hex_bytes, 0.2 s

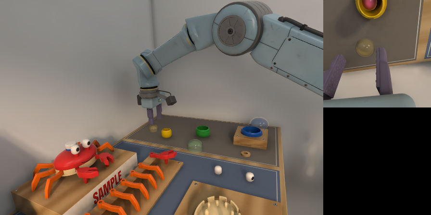R -49 254 682, 1 100 0, -46 0 -89, 50. Camera 303, -2 29 96, 100 6 0

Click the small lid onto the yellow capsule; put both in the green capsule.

7B27DF89C8008008004E9
